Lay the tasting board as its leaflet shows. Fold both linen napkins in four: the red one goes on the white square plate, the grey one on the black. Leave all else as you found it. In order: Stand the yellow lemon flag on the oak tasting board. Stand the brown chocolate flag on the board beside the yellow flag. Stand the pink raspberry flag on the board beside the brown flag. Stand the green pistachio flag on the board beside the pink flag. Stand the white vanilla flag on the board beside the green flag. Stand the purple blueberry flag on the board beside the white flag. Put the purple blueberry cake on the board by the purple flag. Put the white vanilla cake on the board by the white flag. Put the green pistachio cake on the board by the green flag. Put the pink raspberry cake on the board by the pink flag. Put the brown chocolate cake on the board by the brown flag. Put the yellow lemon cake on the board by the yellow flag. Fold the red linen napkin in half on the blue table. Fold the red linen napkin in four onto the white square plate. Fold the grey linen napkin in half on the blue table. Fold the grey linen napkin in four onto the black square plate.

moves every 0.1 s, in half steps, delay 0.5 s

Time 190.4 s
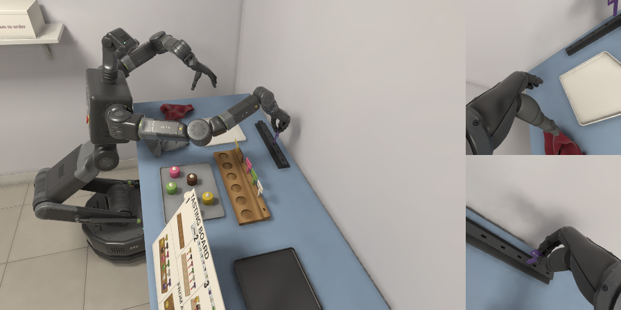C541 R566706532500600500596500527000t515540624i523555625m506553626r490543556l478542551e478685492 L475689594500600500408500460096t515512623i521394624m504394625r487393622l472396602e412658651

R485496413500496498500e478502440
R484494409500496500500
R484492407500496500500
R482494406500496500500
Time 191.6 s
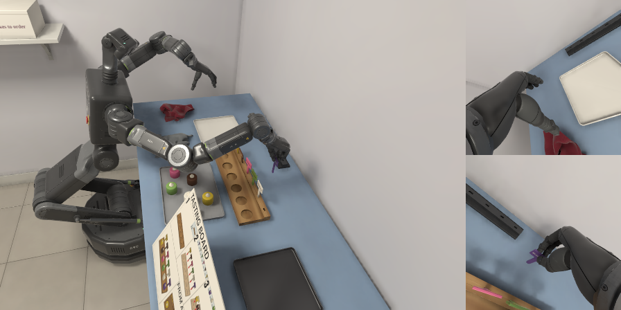C541 R558704479503600500594497535000t515540624i524555625m506553626r490543556l478542551e466690458 L475689594500600500408500460096t515512623i521394624m504394625r487393622l472396602e412658651

R486496427500496498500
R487494433
R486494439
R487494447498498498500
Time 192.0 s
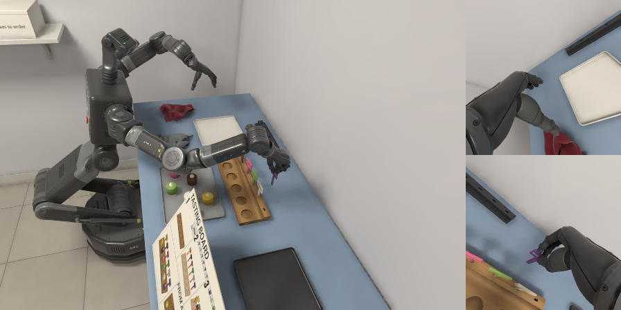C541 R555704460503600501593497538000t515540624i524555625m506553626r490543556l478542551e462689453 L475689594500600500408500460096t515512623i521394624m504394625r487393622l472396602e412658651

R488496455
R488502471
R485508490
R481514496500500500500
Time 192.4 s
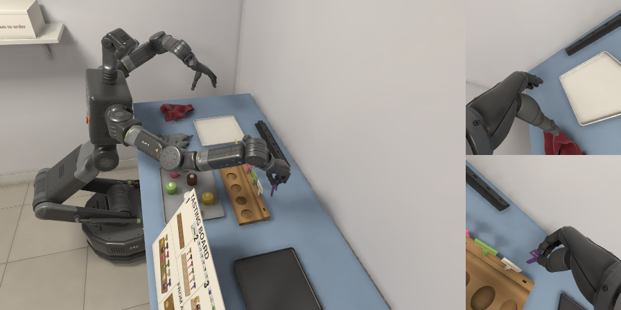C541 R553704445504600501592496540000t515540624i524555625m506553626r490543556l478542551e461686451 L475689594500600500408500460096t515512623i521394624m504394625r487393622l472396602e412658651

R478514499
R478514499
R482510498
R488504500
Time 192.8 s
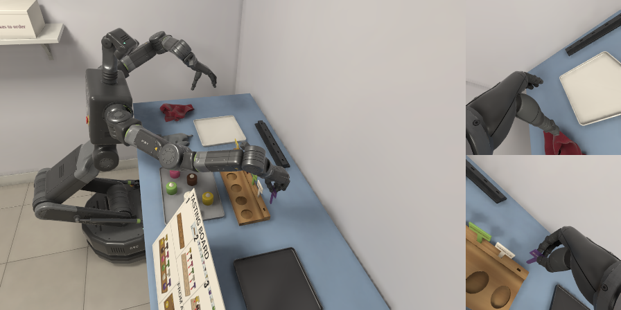C541 R551704437505600500591495541000t515540624i524555625m506553626r490543556l478542551e461683451 L475689594500600500408500460096t515512623i521394624m504394625r487393622l472396602e412658651

hold
R496498502
hold
R496500502
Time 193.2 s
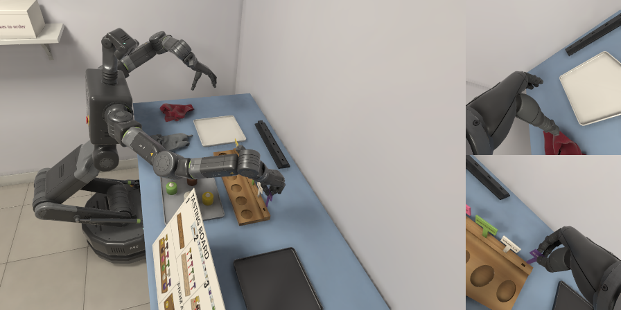C541 R547708436505600500591495541000t515540624i524555625m506553626r490543556l478542551e456688445 L475689594500600500408500460096t515512623i521394624m504394625r487393622l472396602e412658651

R494506503
R494514503
R494512503
R496508502
R496506502
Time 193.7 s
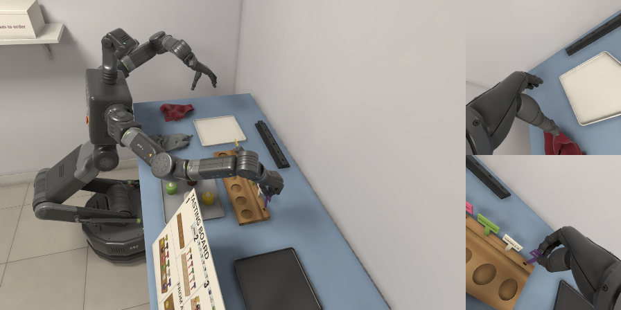C541 R547708436505600501591495541000t515540624i524555625m506553626r490543556l478542551e454689444 L475689594500600500408500460096t515512623i521394624m504394625r487393622l472396602e412658651

R496506502
R498504500
R498504500
hold
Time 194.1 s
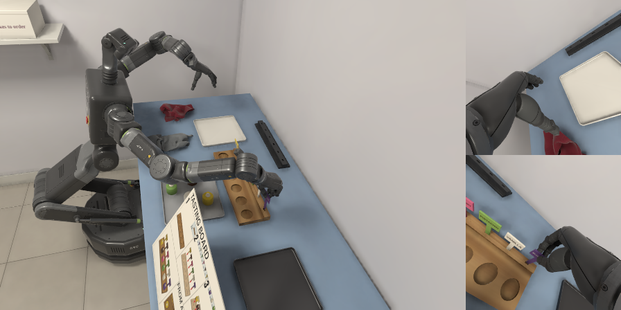C541 R546711437505600500591495541000t515540624i524555625m506553626r490543556l478542551e453690443 L475689594500600500408500460096t515512623i521394624m504394625r487393622l472396602e412658651

hold
hold
R496500501
R496506501e498496496
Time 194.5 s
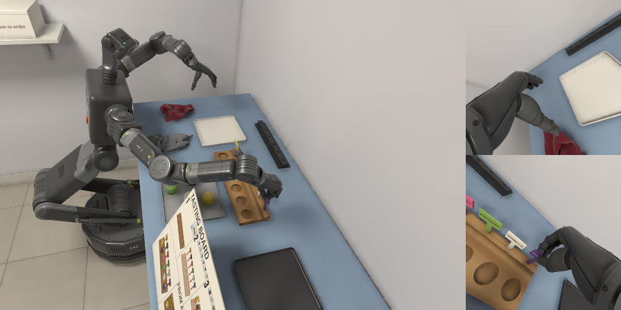C541 R546713437505600501591495541000t515540624i524555625m506553626r490543556l478542551e453691442 L475689594500600500408500460096t515512623i521394624m504394625r487393622l472396602e412658651

R496508502
R496506501
R496504502
hold
hold
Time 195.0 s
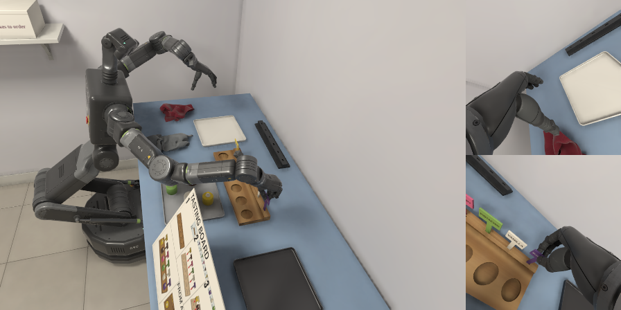C541 R546714437505600501591495541000t515540624i524555625m506553626r490543556l478542551e452691442 L475689594500600500408500460096t515512623i521394624m504394625r487393622l472396602e412658651

hold
Rt500510497i499496499m500494498
Rt500501500i500499500m500499500
Rt500499500i500501500m500501500
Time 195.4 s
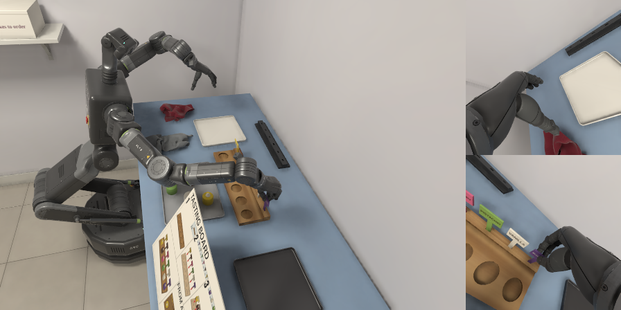C541 R546716437505600501591495541000t515540624i524555625m506553626r490543556l478542551e451691441 L475689594500600500408500460096t515512623i521394624m504394625r487393622l472396602e412658651

Rt500499499i500502499m500502499
Rt500499499i500503499m500502499
Rt500498500i500503500m500503500
Rt500492500i500508501m500509500r500498504l501498502
Rt500489500i500510501m500512500l500499503
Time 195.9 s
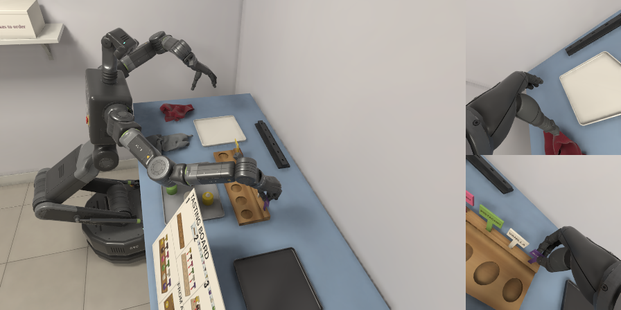C541 R546716437505600501591495541000t515539625i524555625m507553626r490543556l478542551e451691441 L475689594500600500408500460096t515512623i521394624m504394625r487393622l472396602e412658651

Ri500507500m500509500r500498507l501498505
Rr500500504l500499504
Rr500500504l500500502
Rl500500502
